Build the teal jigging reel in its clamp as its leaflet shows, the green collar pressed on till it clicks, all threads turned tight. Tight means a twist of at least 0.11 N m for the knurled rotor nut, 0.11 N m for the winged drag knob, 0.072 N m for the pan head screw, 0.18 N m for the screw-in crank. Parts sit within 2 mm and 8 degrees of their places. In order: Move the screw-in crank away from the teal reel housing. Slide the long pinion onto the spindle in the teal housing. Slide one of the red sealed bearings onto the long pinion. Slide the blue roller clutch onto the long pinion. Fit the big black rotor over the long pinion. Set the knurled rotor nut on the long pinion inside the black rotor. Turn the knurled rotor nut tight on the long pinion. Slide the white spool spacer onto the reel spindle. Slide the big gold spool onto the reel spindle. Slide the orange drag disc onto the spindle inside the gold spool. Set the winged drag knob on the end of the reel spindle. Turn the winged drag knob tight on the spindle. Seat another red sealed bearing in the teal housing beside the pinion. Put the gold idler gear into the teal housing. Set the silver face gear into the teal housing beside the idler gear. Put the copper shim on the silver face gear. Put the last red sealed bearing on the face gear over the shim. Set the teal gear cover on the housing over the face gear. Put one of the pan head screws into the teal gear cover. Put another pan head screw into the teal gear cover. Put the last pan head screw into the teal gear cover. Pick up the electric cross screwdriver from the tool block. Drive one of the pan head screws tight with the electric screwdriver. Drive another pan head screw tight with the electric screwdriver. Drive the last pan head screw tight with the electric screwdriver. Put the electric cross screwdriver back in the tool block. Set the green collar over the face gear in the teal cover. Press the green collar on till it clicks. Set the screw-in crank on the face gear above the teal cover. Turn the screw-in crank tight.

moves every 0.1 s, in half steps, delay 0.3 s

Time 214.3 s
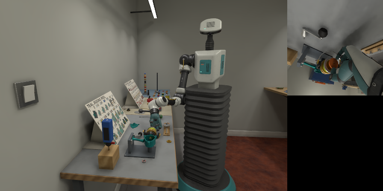C512 R507608493486500401517599497019t517523607i517570608m507545564r490542557l478541552e574583597

R506496475507494500500
R504498479
R503498490
R503498498
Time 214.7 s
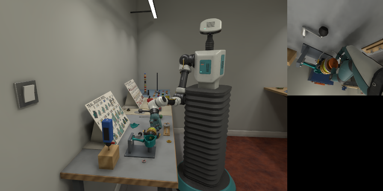C512 R507608490488503401518598501019t517523607i517570608m507545564r490542557l478541552e573582593

hold
hold
hold
hold
R504498499
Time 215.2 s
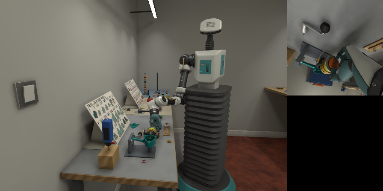C512 R507608488489503401518598501019t516523607i517570608m507545564r490542557l478541552e573581592

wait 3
R505500496
R504500495
R504500495
hold
hold
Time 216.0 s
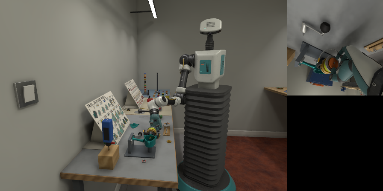C512 R507608487489503401518598501019t517523607i517570608m507545564r490542557l478541552e573581591

Rt500501499i500496498
Rt500501500i500498500
Rt500499500i500501500
R504498502t499497500i500504500
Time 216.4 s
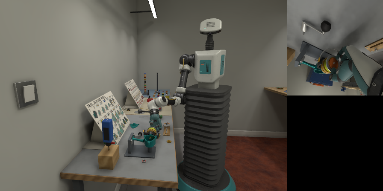C512 R507608487489503401518598501019t517523607i517570608m507545564r490542557l478541552e573581590

Rt500496500
Rt500497500
R504500502
R504500505
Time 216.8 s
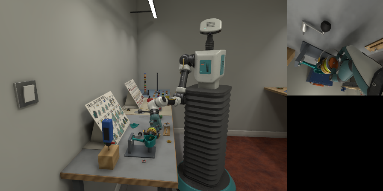C512 R507608487489503401518598501022t516521606i517572608m507545564r490542557l478541552e573581590

R506500508t500505500i500495500m499499510r500498509l500498508
R506498511
R506498511i500495500m500500508
Rt501503500
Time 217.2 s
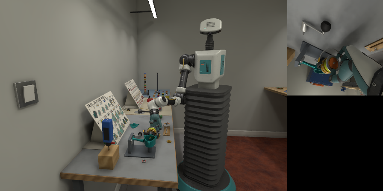C512 R507608487489503401518598501025t516519606i517573608m507544564r490542558l478541552e573581591

Ri500498500l501500500
R504500499t501502500
R503500498t500500499i501497499
R504500495t500505498i501493497m500500498r500501498l500500498
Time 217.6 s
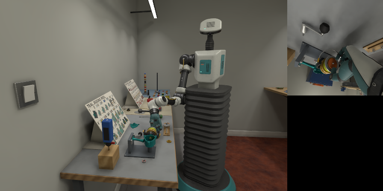C512 R508608489489503401518598501016t517525607i517568608m506544574r490540566l478539560e573581592

R502498493t500501499i500498499m500500499r500500499l500500499
R504498492t500500501i499503501m500500501r500500501l500500501
R502498493m500500501r500500501
hold
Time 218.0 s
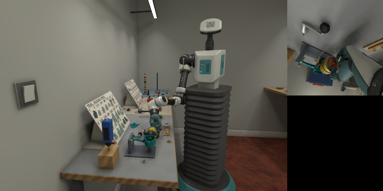C512 R507608488489503401518598501010t517528605i518563606m506544573r490540565l479539559e573581591

hold
hold
R507494520
R509486538
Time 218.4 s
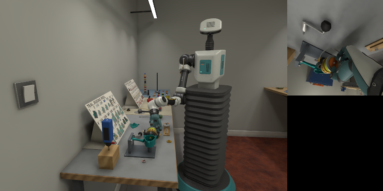C512 R507608487489503401518598501013t517527606i517567608m506544574r490540566l478539560e572581590

R510468543
R508450530500500500500
R506450518
R506464511
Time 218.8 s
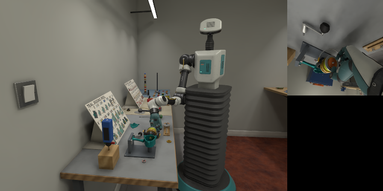C512 R508606491489504401518598502013t517527606i517567608m506544574r490540566l478539560e574583595

R505482506
R504492502
hold
hold
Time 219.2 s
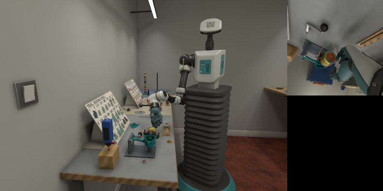C512 R508598495489504401518598502013t517527606i517567608m506544574r490540566l478539560e573583596

Rt500500501i500501502m500500501
Rt501494509i500509511m499501512
Rt502480517i500523517m498512533
Rt501469515i504532513m499541546
Rt498470506i506524505m501554535
Rt497482500i506510500m502542516
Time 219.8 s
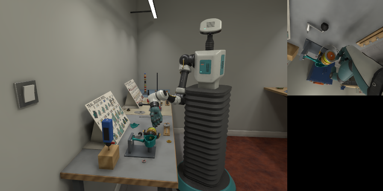C512 R508598495489504401518598502021t518523613i517574616m506544583r490540566l478539560e573583596

Rt497491499i503505499m501526502
hold
hold
R490500526509492511500t500513501i500489500m500489499
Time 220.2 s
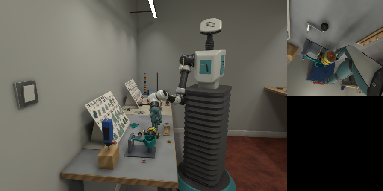C512 R508598495489504401518598502095t516490624i523603625m506598626r490540566l478539560e574583596

R478502550517484522500t500515502
R467502566521480527500t500513501i500489500m500489500
R468504567521478527500i501489500m500488500
R469502564521478527500t500504498i501488500m500488500
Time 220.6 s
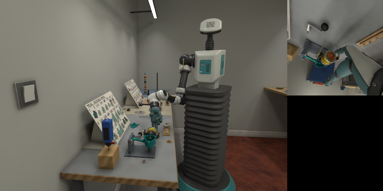C512 R507598497492507401513599505089t515494624i523596626m506599625r490540566l478539560e571583599

R470504566524478527500t500510500i500489500m500488500
R472504565524480527500t500512500i500488500m500488500
R470504566522480526500t500511500i500488500m500488500
R471504568522478526500t500510500i500488500m500488500
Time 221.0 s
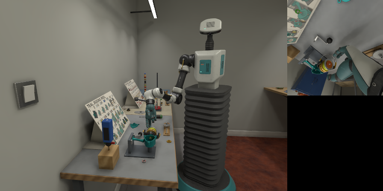C512 R501599510504521402493598520062t515506624i524582626m506584625r490540566l478539560e563582607

R470504569522478526500t500510500i500494500m500495500
R473506569522478526500t500510500i500497500m500495500
R473504569522478526500t501509498i499494498m500494498r500500499l501500499
R473504569522478526500t500503500i500499500m500498500r501500500
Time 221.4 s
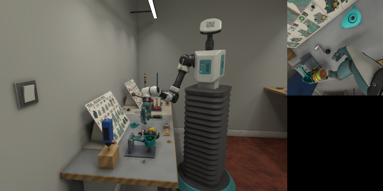C512 R495601523513537408472590532033t515520625i524567626m506569625r490540566l478539560e557581615

R473502569524478524500t501510497i499495498m500496498r500500499
R473500569524478524500t502522493i499490497m500491497r500500497l500500498
R473500569526478523500t499498501i500502501m500501501r500500501l500500501
R473500569526478523500t499490503l500500501
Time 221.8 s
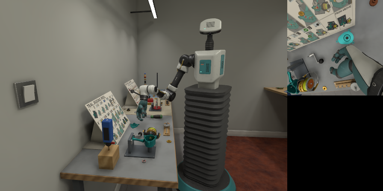C512 R489602537519553417452578539020t515529624i523563625m506564625r490540566l479539559e553578624

R473498569526478523500r500500502
R473496569524478522500
R470496569524478522500
R467496568526478523500
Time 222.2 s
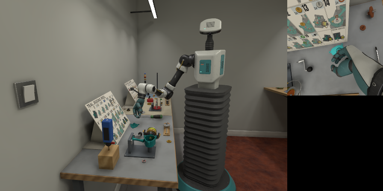C512 R483603550521569431434562543018t515531624i523564625m506564625r490540566l479539560e549575632

R467496568527478522500
R463496567527478522500
R458498563526478520500
R450498563526478520500
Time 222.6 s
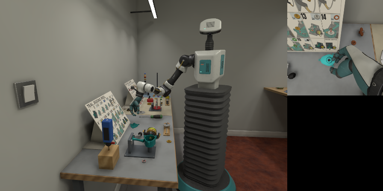C512 R477603564520583448420544540021t515529624i523565626m506565625r490540566l479539560e546571640

R446500562526478520500
R444500558526478520500
R444502556526476520500
R453500547521480517500
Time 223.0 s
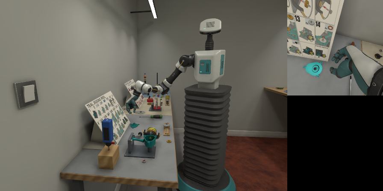C512 R467603576515593467409526533021t515528624i523565626m506565625r490540566l479539560e542567645

R464500535515486513500
R481498522509494508500
R494498512504498505500
hold
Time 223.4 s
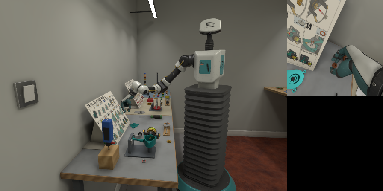C512 R456604586507598484403511521021t515528624i523565626m506565625r490540566l479539560e540564646

hold
hold
B498500495
B494500482
B487500464
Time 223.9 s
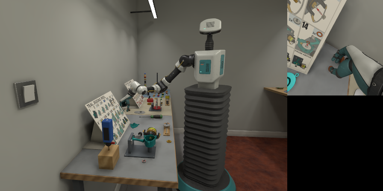C512 R454604587505599486402508519021t515528624i523565626m506565625r490540566l479539560e540565646

B481500449
R508494514 B478500441
R507494512 B478500440
B481499447
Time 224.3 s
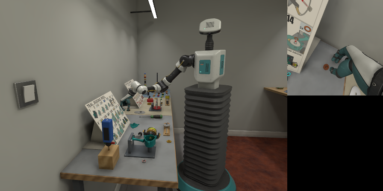C512 R456605602505599486404508527021t515528624i523565626m506565625r490540566l479539560e549564658

B485499460
B492500479
R500500500
hold
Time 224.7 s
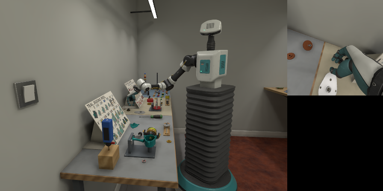C512 R467604639502599485410508542021t515528624i523565626m506565625r490540566l479539560e565564676

hold
R506498508
hold
hold
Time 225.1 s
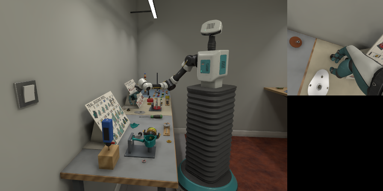C512 R468604642502599485411508544021t515528624i523565626m506565625r490540566l479539560e566565677

hold
hold
R502498506501498502500
R478500524511490504500
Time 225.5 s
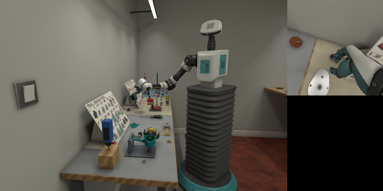C512 R468604643502599485411508544021t515528624i523565626m506565625r490540566l479539560e566564677

R457502546522482509500
R451502551525482509500
R465502542519486508500
R482500526
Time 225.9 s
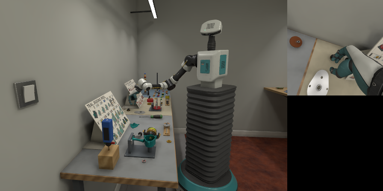C512 R465605645501599490409505540021t515528624i523565626m506565625r490540566l479539560e564564675

R498498514505498504500
hold
hold
hold
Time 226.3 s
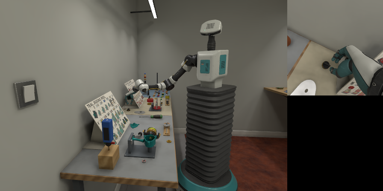C512 R458605652497600500405497532021t515528624i523565626m506565625r490540566l479539560e562564674

R496526501
R488550497498502501500
R491556495
R496542498
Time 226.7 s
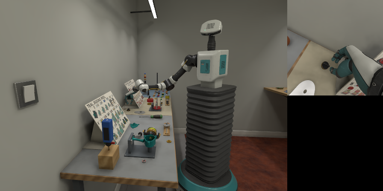C512 R458606652497600501405497532021t515528624i523565626m506565625r490540566l479539560e562565672

R501530502
R505524504
R505514504
R506508505
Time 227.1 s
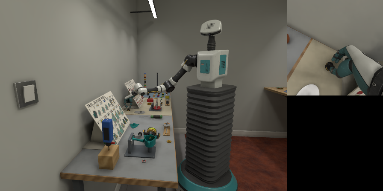C512 R455616651497600501406497533021t515528624i523565626m506565625r490540566l479539560e562568665

hold
hold
hold
hold
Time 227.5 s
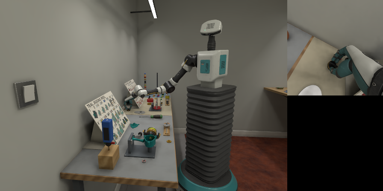C512 R455619651497600501406497533021t515528624i523565626m506565625r490540566l479539560e562569664

hold
R504496505
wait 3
Rt500505500i500494500m500495500
hold
Rt500505500i500493500m500495500
Rt500504500i500493500m500495500
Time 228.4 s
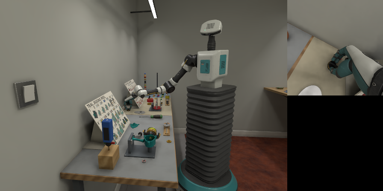C512 R455619651497600501406497533021t515529624i523564626m506565625r490540566l479539560e562568664

Rt500504500i500493499m500495500
Rt500504500i500494499m500495500
Rt500499500i500498500m500495500
Rt500503499i499498499m500499499
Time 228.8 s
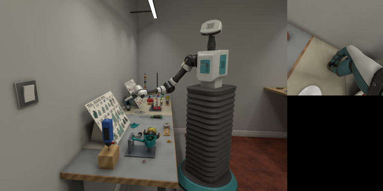C512 R455619651497600501406497533007t515535624i524555626m506557626r490540566l479539560e562568664

Rt501509497i499496498m500498498r500500498l500500498
Rt501514496i499495498m500497498r500500497
Ri499494498m500496498r500500497l501500497
Rm500495498r500500497
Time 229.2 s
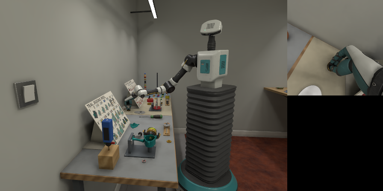C512 R455619651497600501406497533004t515534625i524553626m506555626r490540566l479539560e562568664

Ri498493497r500500497l501501497
Rr500500497
Rm499495497r500500497l500500498
Rr500500497l500500498
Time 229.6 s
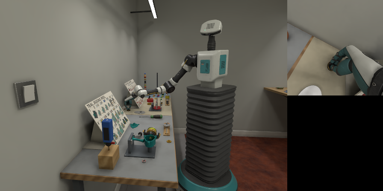C512 R455619651497600501406497533003t515537624i524553626m507555625r490540562l479539556e562568664

R505484504
R507460502498502501500
R508444491493506500500r499501498l500501499
R515444473482514499500
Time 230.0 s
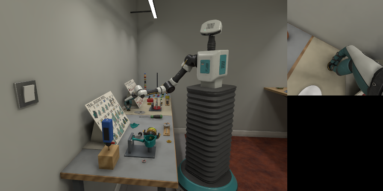C512 R455619651497600501406497533003t515536624i524553625m506555625r491540559l479540553e562568664

R520456457472520496500
R523468452468524494500m500495498r500502499l500501499
R527482449467524493500
R527490446467524493500
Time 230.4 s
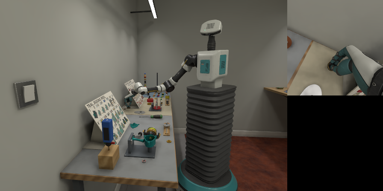C512 R456610646497600493408500538003t515537624i524553625m506555625r490541557l478541552e561567667

R530496447467522493500
R530496447467522493500
R531500446465522491500
R528500445465524491500
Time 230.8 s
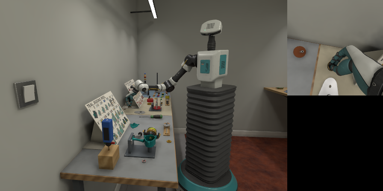C512 R460606634499596471415514551003t515537624i524553625m506555625r490542556l478542551e562567666

R528500445467524490500
R528500445467522490500
R528502445467522490500
R527502444467522490500
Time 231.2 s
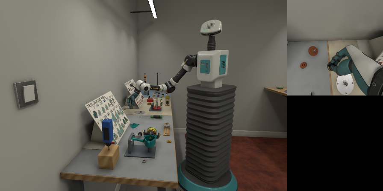C512 R465606622498587450425532558003t515537624i524553625m506555625r490542556l478542551e564570665

R529502442466522488500
R529502442467522487500
R527502444467522487500
R526502442469522486500
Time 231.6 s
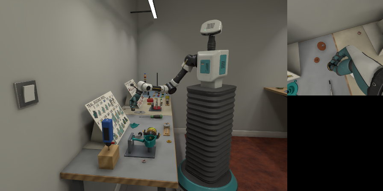C512 R470606609495574432437550559003t515537624i524553625m506555625r490542556l478542551e566572662

R525502440468522484500
R525500440468520484500
R525500440468520484500
R525498438467520483500
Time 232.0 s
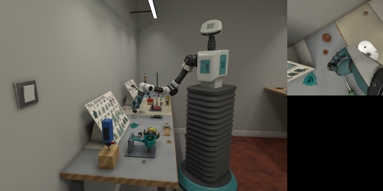C512 R475607597490558419451568555003t515537624i524553625m506555625r490542556l478542551e569576657

R524498439468520482500
R522494437470520480500
R522494437471520479500
R521492436470518480500
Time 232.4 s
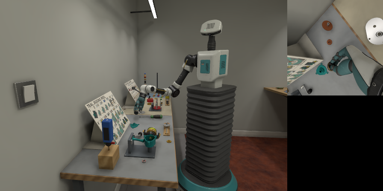C512 R479606584484540410467584543003t515537624i524553625m506555625r490542556l478542551e572578651

R520492437471518479500
R520490437471518479500
R519490440473516478500
R517490447477514480500
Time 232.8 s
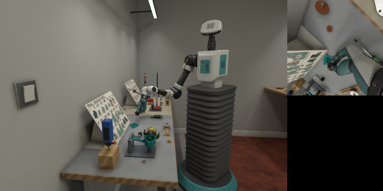C512 R482604571476524406484595528003t515537624i524553625m506555625r490542556l478542551e575581644

R512492463485510487500
hold
hold
R502498503500500500500
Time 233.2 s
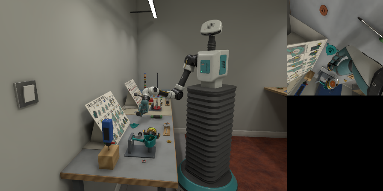C512 R485602559469512406501599512003t515537624i524553625m506555625r490542556l478542551e577582636

hold
B500500501
B501500510
B501501527
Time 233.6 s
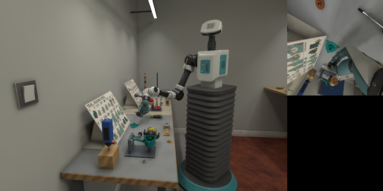C512 R485601558468511406502599510003t515537624i524553625m506555625r490542556l478542551e577582636

B502502544
R504500499 B503502556
B503502560
Rt502512496i499494498 B503503557
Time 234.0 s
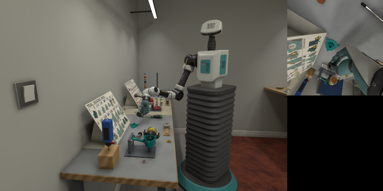C512 R487601550473510404502599510003t515537624i524553625m506555625r490542556l478542551e574582631

B503502547
B502501531
hold
hold
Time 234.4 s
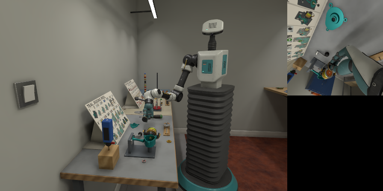C512 R498601523490511401500599511003t515537624i524553626m506555625r490542556l478542551e570582618

R506498498499500498500 B500500500
R517508469495504491500
R528518438492508483500
R531526426490510480500
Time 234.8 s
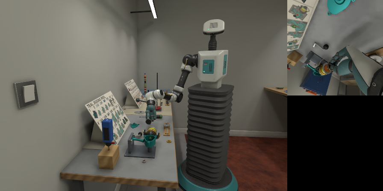C512 R501601518493511401500599511003t516537624i524553626m506555625r490542556l478542551e570582617

R529528432490510480500
R522524450493508485500
R516516468497504490500
R511508484498502494500
